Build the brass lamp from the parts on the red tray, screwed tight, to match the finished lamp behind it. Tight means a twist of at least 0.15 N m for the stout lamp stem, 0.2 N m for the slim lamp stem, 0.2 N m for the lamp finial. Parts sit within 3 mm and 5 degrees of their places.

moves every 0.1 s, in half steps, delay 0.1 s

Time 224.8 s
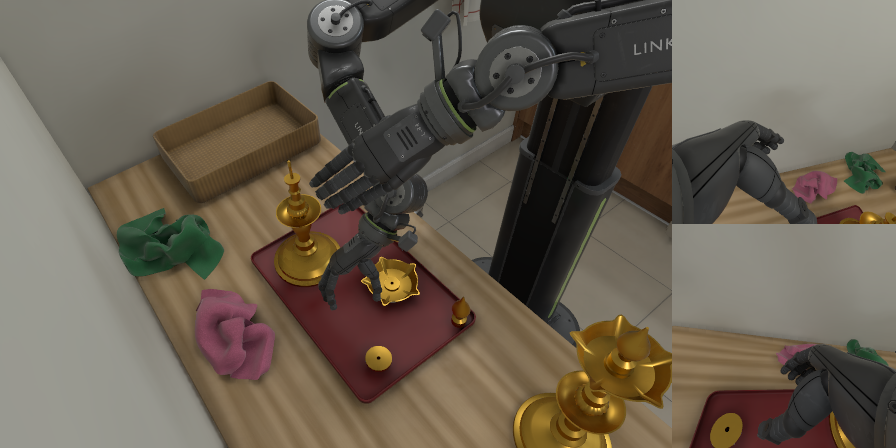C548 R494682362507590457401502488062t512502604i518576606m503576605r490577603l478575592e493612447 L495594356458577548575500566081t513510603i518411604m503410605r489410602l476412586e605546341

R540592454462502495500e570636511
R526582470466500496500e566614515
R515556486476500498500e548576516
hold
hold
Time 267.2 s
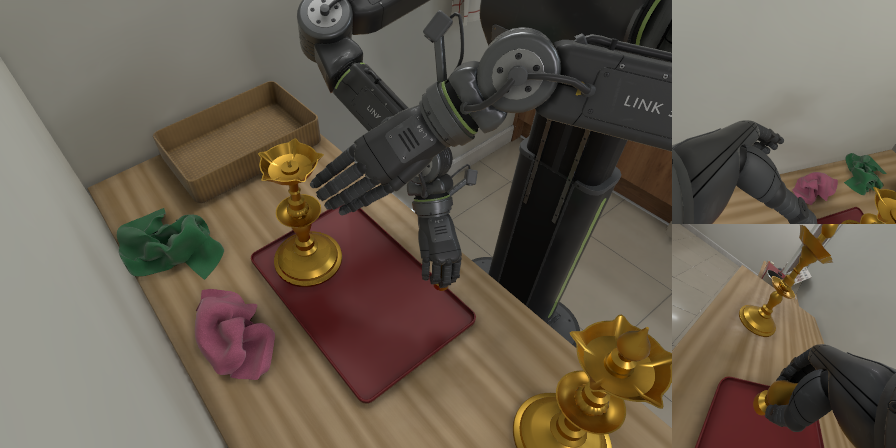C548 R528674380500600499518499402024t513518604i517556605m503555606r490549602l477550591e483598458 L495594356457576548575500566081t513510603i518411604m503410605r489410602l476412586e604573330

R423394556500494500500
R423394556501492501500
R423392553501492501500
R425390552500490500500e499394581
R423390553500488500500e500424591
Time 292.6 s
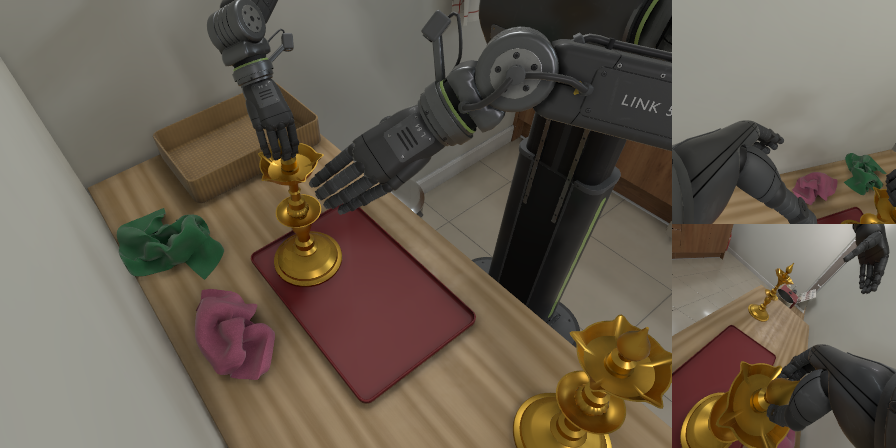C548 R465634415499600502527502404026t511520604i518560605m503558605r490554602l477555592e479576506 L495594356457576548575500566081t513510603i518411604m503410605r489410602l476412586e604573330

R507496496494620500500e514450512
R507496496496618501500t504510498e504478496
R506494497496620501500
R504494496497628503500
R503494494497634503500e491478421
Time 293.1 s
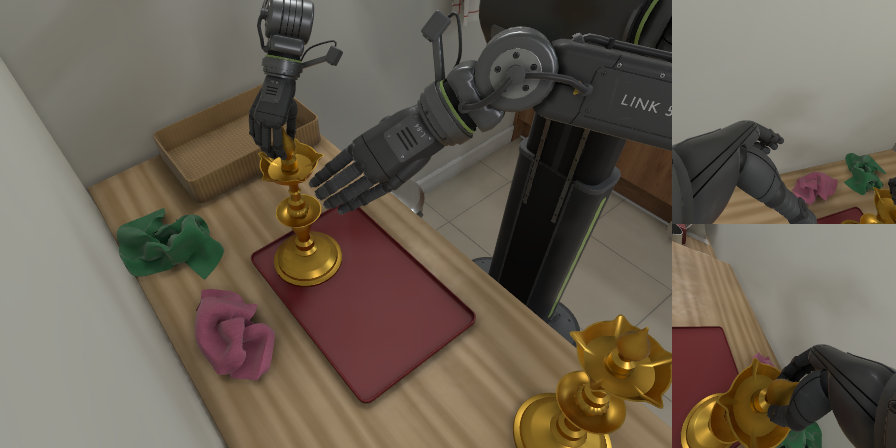C548 R465634414501600502444502417026t511520604i517559605m503557605r490552602l477554592e480570506 L495594356457576548575500566081t513510603i518411604m503410605r489410602l476412586e604573330

R503496494498636504500e496462394 L506498500500500500500
R503496494498636504500t505511498m500498500e512434367
R503496494501636504500e534410350
R502494496501618504500e545414361
R500494497501578504500
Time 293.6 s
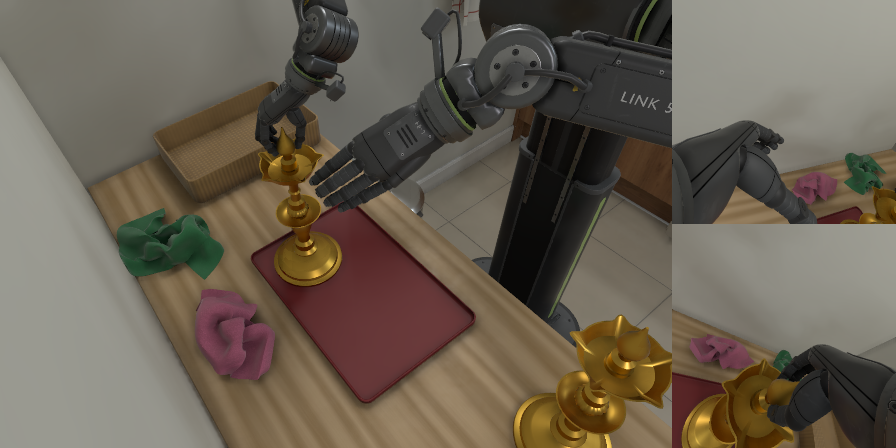C548 R465634414502600499400502508026t511520604i517558605m503558605r490552602l477554592e483557481 L495594357457577548575500566081t513510603i518411604m503410605r489410602l476412586e604573330

R500494497501538504500
Rt507511498i500492498m501497499
hold
hold
Rt505510498i500493499m500498499e506492492
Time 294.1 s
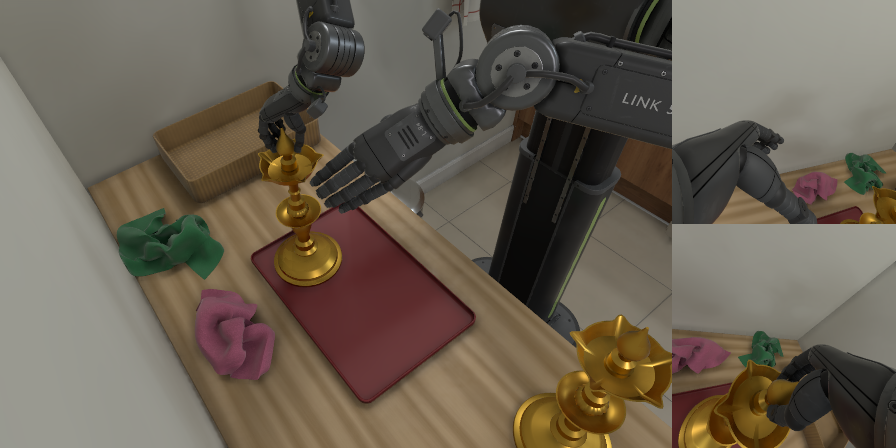C548 R465634414500600500403500524026t512519604i517558605m503558605r490552602l477554592e486554476 L495594356457577548575500566081t513510603i518411604m503410605r489410602l476412586e604573330

R502494496500492500500t501504500i500498500m500499500
R502494496500456500500t499500500i500501500m500501500e503486527
R503496497500414500500t500499500i500501500m500501500r500502500l500502500e488506572
R506498500500382500500t500498500i500502500m500502500r500503500l500503500e468548618
R506498503499368501500t500498500i500503500m500502500r500503500l500503500e460586642
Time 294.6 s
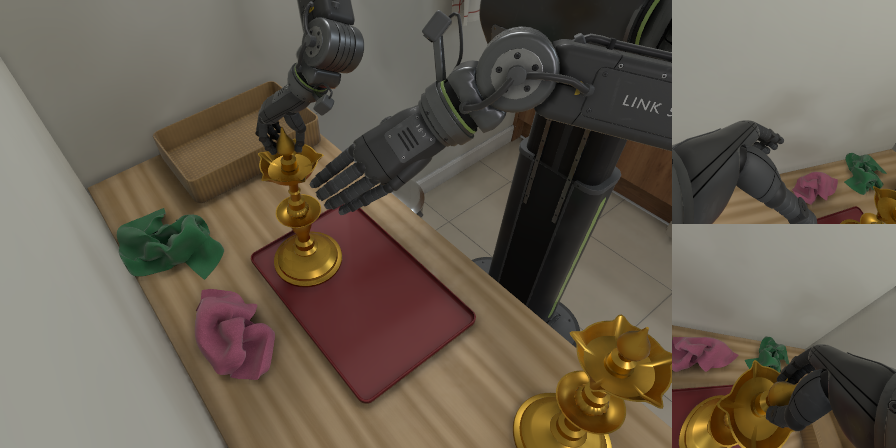C548 R465633413501600501400501495029t511517605i517559606m503560606r490553602l477555592e484555485 L495594356457576548575500566081t513510603i518411604m503410605r489410602l476412586e604573330

R504498507499364501500t500496500i500505500m500505500r500505500l500506500e469598639
R500496508499362501500t501497500r500509500l500510500e485582618
R498498507497366500500r500510500
R500496503496370501500
R500496500494376500500e498534527
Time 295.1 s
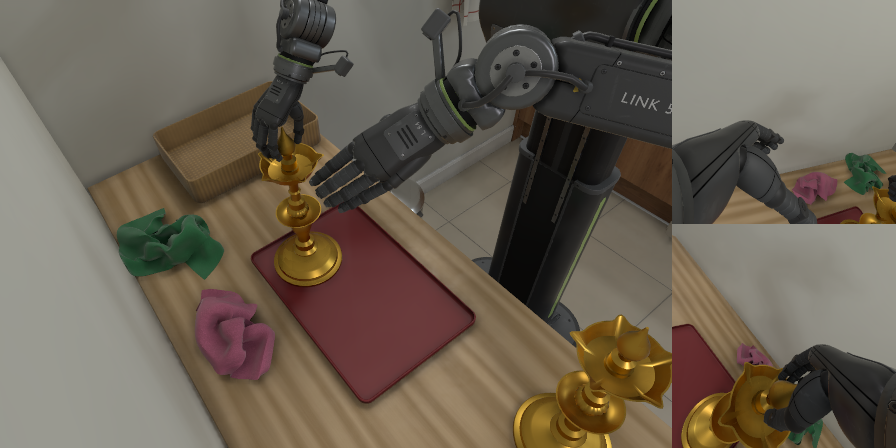C548 R466634414501600503449503414038t512514605i517565606m503565606r490564603l477566592e480569507 L495594356457577548575500566081t513510603i518411604m503410605r489410602l476412586e604573330

R499496501494378500500
R499496501494376500500
R500496503496370498500
R501496501497366497500e479548429
R503498500497362497500
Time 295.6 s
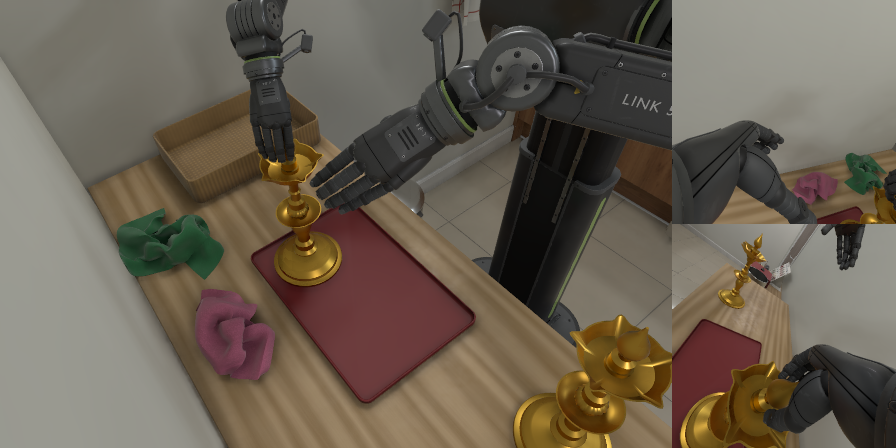C548 R465633415499600502536502407038t512514605i517565606m503565606r490566602l477567592e478579503 L495594356457577548575500566081t513510603i518411604m503410605r489410602l476412586e604573330

R506496497496384496500
R507498499497426497500e493512435
hold
R506498503
R503498503501498499500
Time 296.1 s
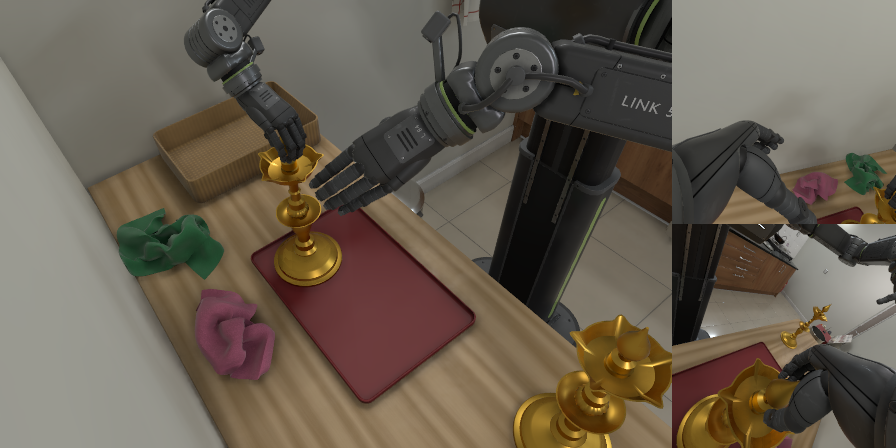C548 R465633414500600499583500444038t512514605i517565606m503565606r490566602l477567592e476582492 L495594356457576548575500566081t513510603i518411604m503410605r489410602l476412586e604573330

R503498503
hold
Rt500504500i500496500m501496500r500497500l500497500
Rt500506500i500494500m501494500r500495500l500495500
Rt500506500i500494500m500494500r500494500
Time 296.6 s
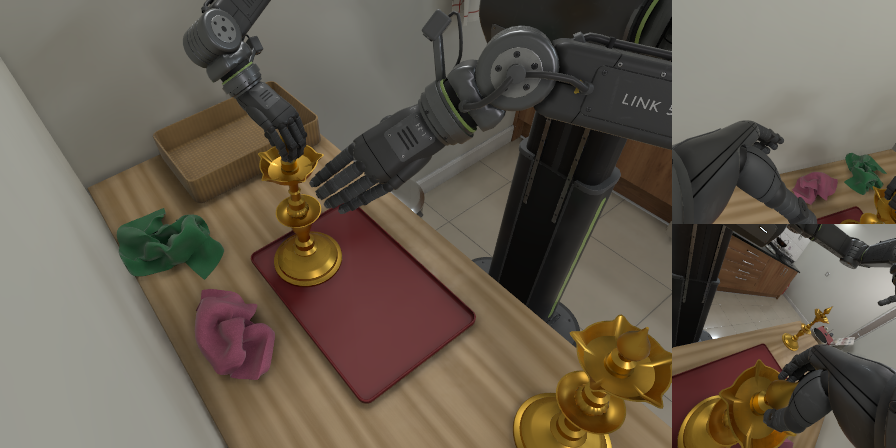C548 R466633414500600500583500444035t512515605i517563606m503563606r490564603l477565592e476582491 L495594356457576548575500566081t513510603i518411604m503410605r489410602l476412586e604573330

Rt500505500i500494500m500494500r500494500l500495500
R501498501500502500500t500499500i500498500m500494500r500494500l500495500
R501498501500504500500t501502499i500497499m500498499r500493500l500494500
R501498501500512500500t501507499i500495499r500494500l500494500
R501500501499548501500t501513497i500493498m500498498
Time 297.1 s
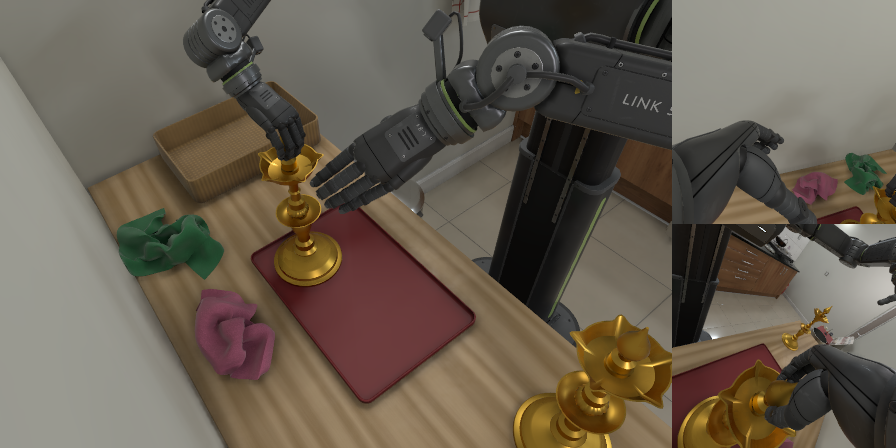C548 R466633414500600500582500443029t512517605i517559606m503558606r490554603l477557592e476582492 L495594356457576548575500566081t513510603i518411604m503410605r489410602l476412586e604573330

R501498501499588501500t501514497i500492498m500497499e509482571
R503498503499618501500m500496499
R504496502497630500500i499491498 L503498503
R504496499497630500500e521446557
R506496497496624498500t503511498
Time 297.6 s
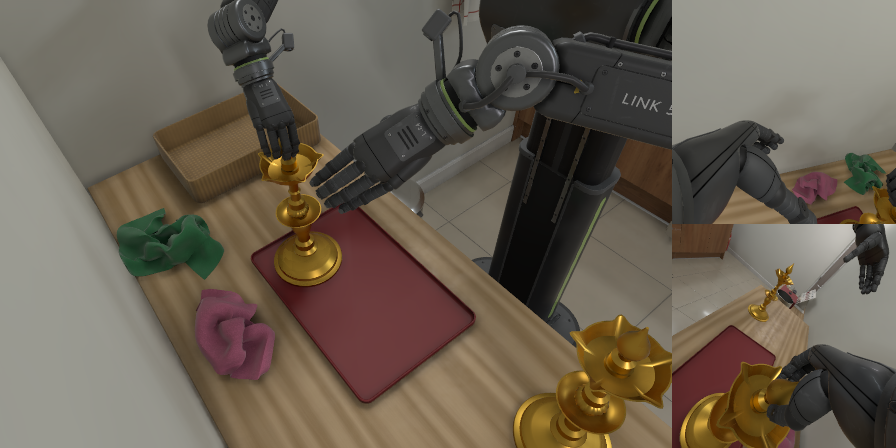C548 R465633414499600502518502402026t511520604i518559606m503558605r490552603l477554592e479576506 L495594356457576548575500566081t513510603i518411604m503410605r489410602l476412586e604573330

R506498497496620498500e514448509
R506498497497618500500e503482497
R503496497497620500500
R502496496497628503500
R502496496497632503500e492476419
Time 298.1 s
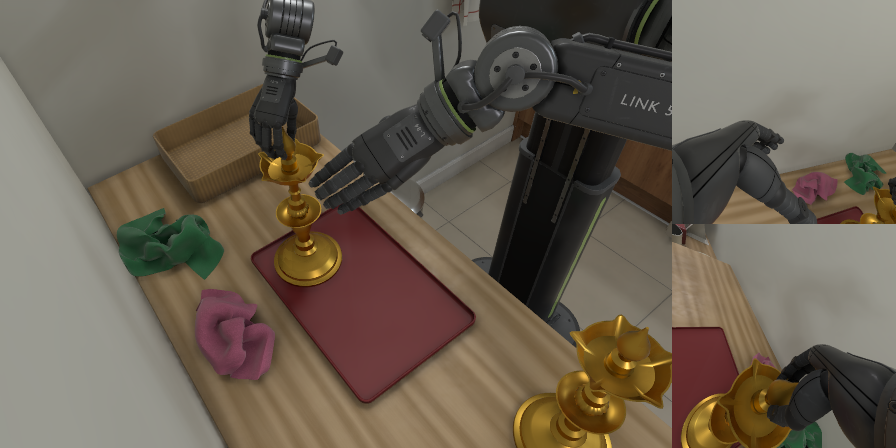C548 R466633414502600501444502417026t511519604i517558605m503558605r490552603l477554592e480570506 L495594356457577548575500566081t513510603i518411604m503410605r489410602l476412586e604573330

R502496496498636504500e497462392
R502498496500636503500e512434367
R502498496503636503500t505513497i500492498e533414348
R500496497504618504500e544416360
R501494499503578506500
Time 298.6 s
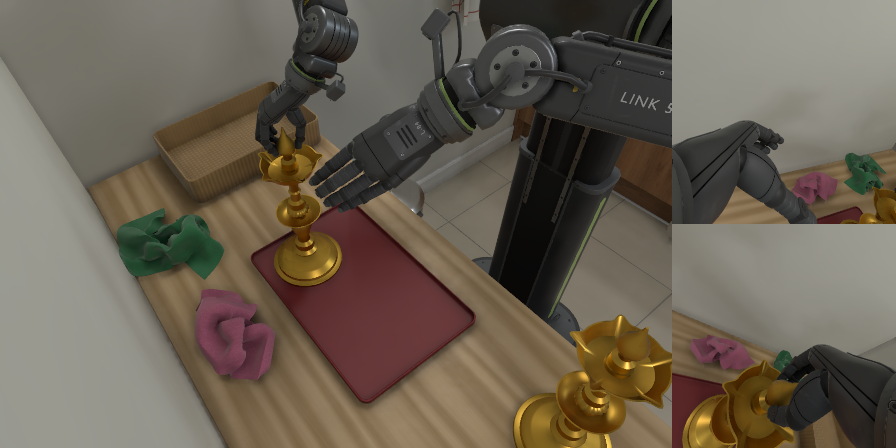C548 R465634414502600499400502499026t510519604i518558605m503558605r490552603l477554592e483557481 L495594357457577548575500566081t513510603i518411604m503410605r489410602l476412586e604573330

hold
R501496499
hold
hold
Rt505510498i499493499e507492490
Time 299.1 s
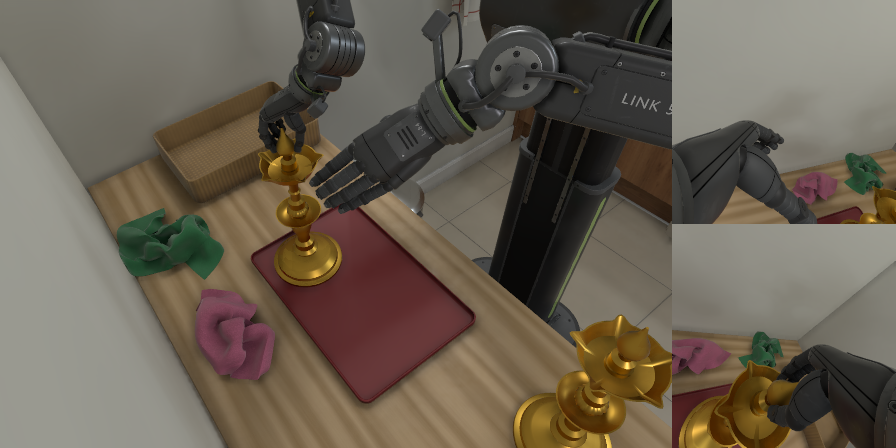C548 R465633414500600499403500524026t511519604i518558605m503558606r490552603l477554592e485554476 L495594356457577548575500566081t513510603i518411604m503410605r489410602l476412586e604573330

R500496497501492499500t502504500i500497500m500499500
R500496497500456500500t500499500i500501500m500501500e502488526
R503498497500412500500t500499500m500501500r500502500l500502500e487506570
R506498500500382500500t500499500i500502500m500502500r500503500l500503500e468548615
R506498503500368500500t500498500i500503500m500502500r500503500l500503500e461586639
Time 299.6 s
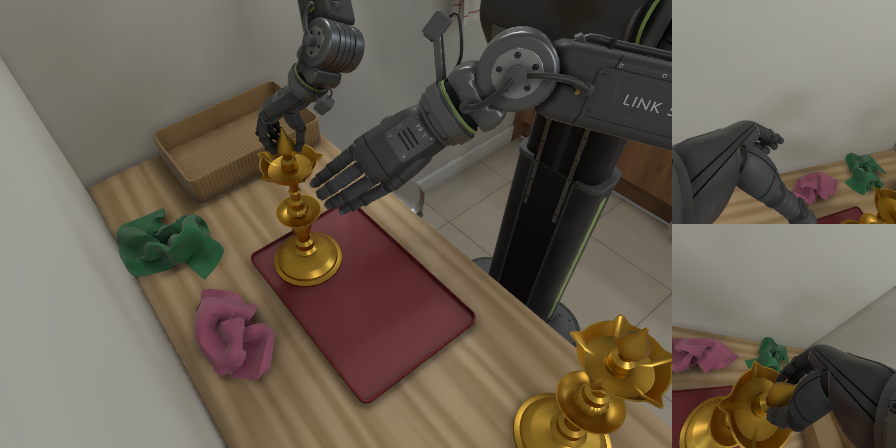C548 R466633413501600500401501485030t510517604i518560606m503560606r489553603l477555592e484555485 L495594356457576548575500566081t513510603i518411604m503410605r489410602l476412586e604573330

R501498507499364501500t500496500i500505500m500506500r500505500l500506500e469598636
R500498508499362501500t501497500m500505499r500510499l500511500e485584616
R500498508499366501500t502498500m501503499r500510500l500509500
R501496504497370503500r500507500
R499496501496374501500m500499500e497534523
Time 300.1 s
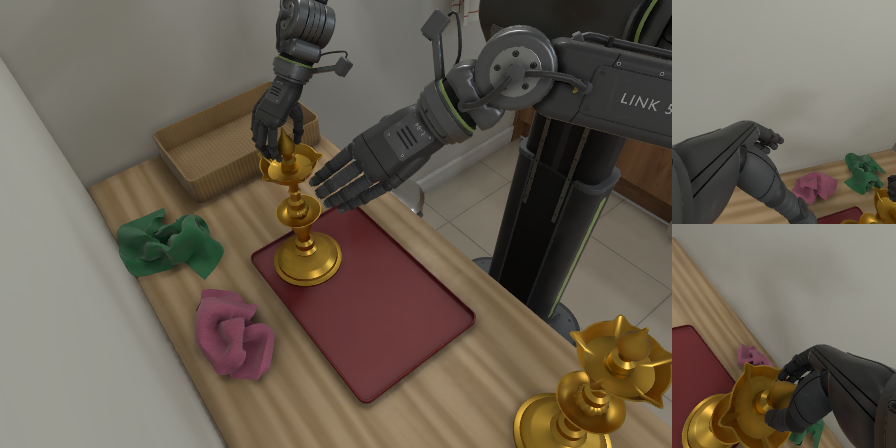C548 R466634414501600502449502414038t511514604i518564606m503565605r489564602l477566592e480570507 L495594356457577548575500566081t513510603i518411604m503410605r489410602l476412586e604573330

R497496500494378500500t501500500
R497496500496376498500
R500496500496370498500
R501496501496364498500e479550429
R504498502497362497500
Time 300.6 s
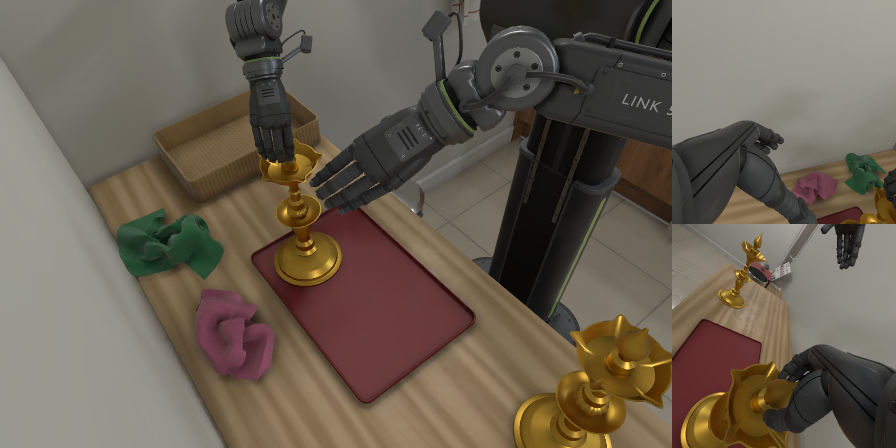C548 R465633414499600502535502407038t513514604i518565606m503565605r489565602l477566592e478579503 L495594356457577548575500566081t513510603i518411604m503410605r489410602l476412586e604573330

R506496500496384496500
R507496499499426496500
hold
hold
R504498504500498500500
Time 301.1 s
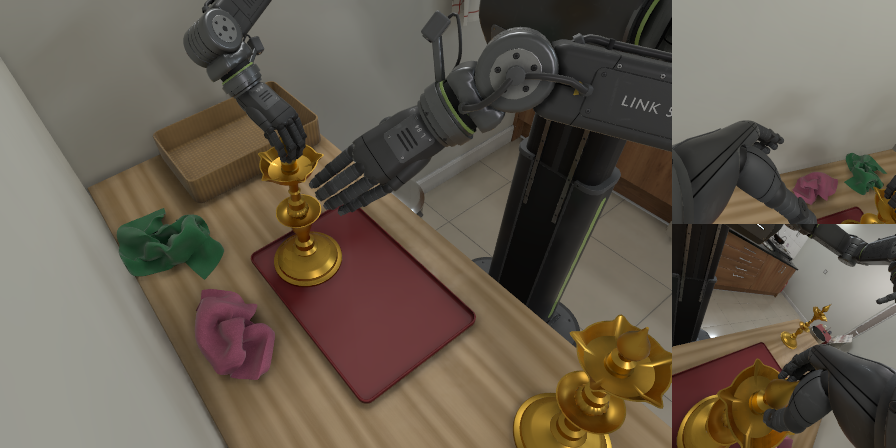C548 R465633414500600500583500444038t513514604i518565606m503565605r489565602l477566592e476583492 L495594356457576548575500566081t513510603i518411604m503410605r489410602l476412586e604573330

hold
R501500501
Rt500503500i500497500m500497500r500497500l500498500
Rt500505500i500494500m500495500r500495500l500495500
Rt500505500i500494500m500495500r500495500
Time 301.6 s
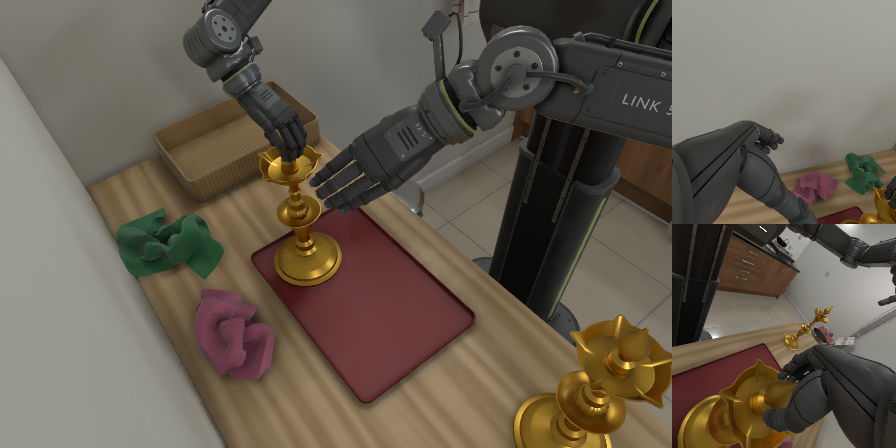C548 R465633414500600500583500444035t513515604i518563606m503563605r489564602l477565592e476583491 L495594356457576548575500566081t513510603i518411604m503410605r489410602l476412586e604573330

R503498503500502500500t500505500i500494500m500495500r500494500l500495500
Rt500499500i500499500m500495500r500494500l500495500
R503498503500504500500t500499500m500495500r500494500l500495500
R501498501500512500500t500504499i500495499m500499499r500495500l500494500e501492504
R501500501500548500500t501510498i500493498
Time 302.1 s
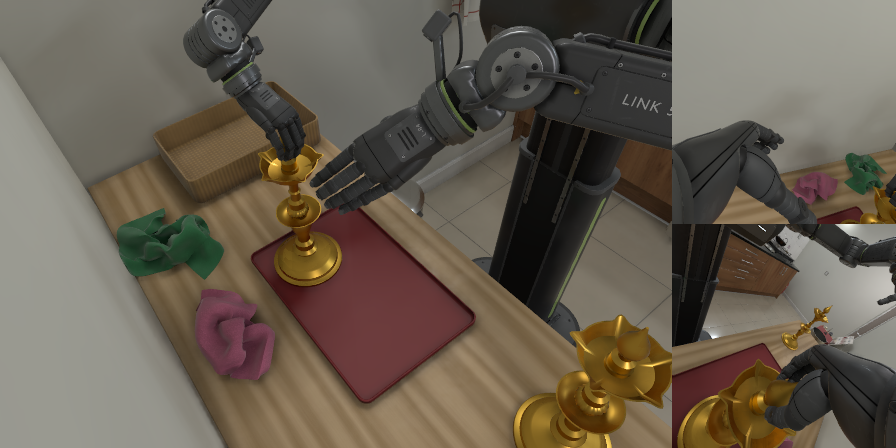C548 R466633414500600500582500443029t512516605i518560606m503557606r489555602l477557592e476583492 L495594356457576548575500566081t513510603i518411604m503410605r489410602l476412586e604573330

R501500501500588500500t501511498
R504498502500618500500m501499500r500499500e515468582
R504496502497630500500i499493499m501498500
R506496500497628500500t503511498m500497499
R506496497496624501500t503512498i499491498
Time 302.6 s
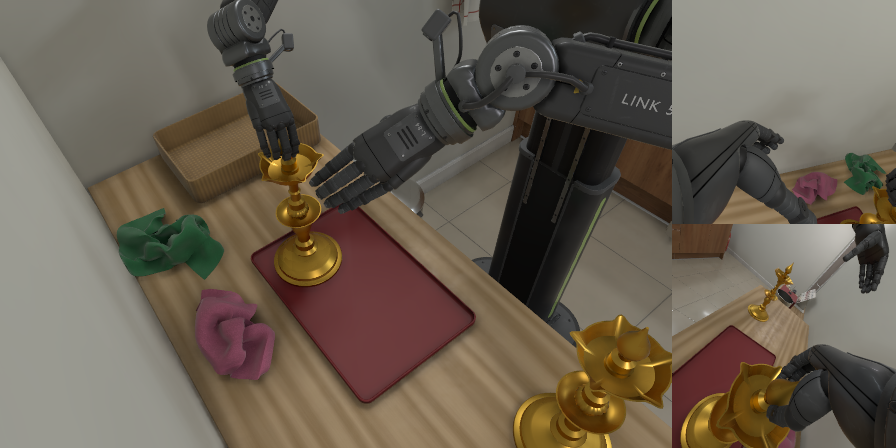C548 R465634414499600502527502404027t511519604i518559606m504558605r489552602l477554592e479576506 L495594356457576548575500566081t513510603i518411604m503410605r489410602l476412586e604573330

R506498497497620500500e512452510
R506498497496618501500e503482494
R504496496496620501500t504512497
R502496496497626503500
R502496496497632503500e492476419
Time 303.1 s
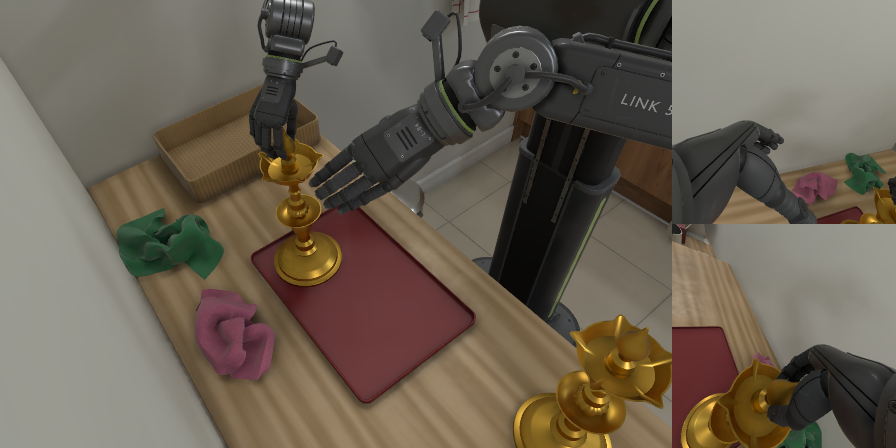C548 R466634414501600501444502417026t511519604i518558605m503558605r489552602l477554592e480570505 L495594356457577548575500566081t513510603i518411604m503410605r489410602l476412586e604573330

R503496494498636504500e497460392
R502496493500638503500e512434367
R500498494501638504500e533414348
R500496497501618504500e545416361
R500494497503576506500t506512498
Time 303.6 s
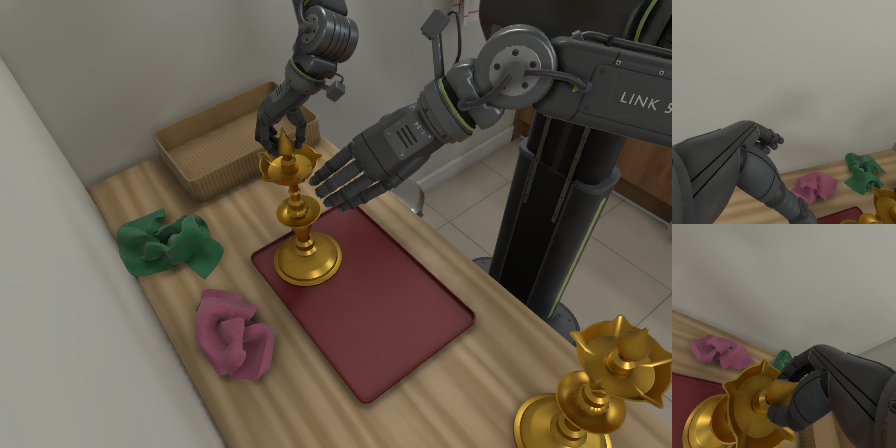C548 R465634414502600499400502508026t511519604i518558605m503558605r489552602l477554592e483557481 L495594356457577548575500566081t513510603i518411604m503410605r489410602l476412586e604573330

hold
hold
hold
hold
Rt503509498i500494499e505494490
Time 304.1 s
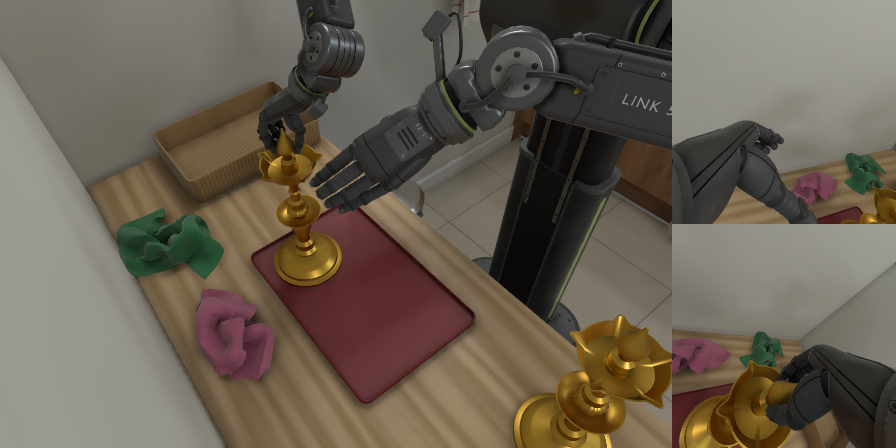C548 R465634414500600500403500523026t513519604i518558605m503558605r489552602l477554592e486554476 L495594356457577548575500566081t513510603i518411604m503410605r489410602l476412586e604573330

R501496499500492500500t501504500i500498500m500499500
R501496499500456500500t499500500i500501500m500501500e501488527
R503496500500414500500t500499500i500501500m500501500r500502500l500502500e487508570
R506498500500382500500t500498500i500502500m500502500r500503500l500503500e468548615
R506498503500368500500t500498500i500503500m500502500r500503500l500503500e461586639
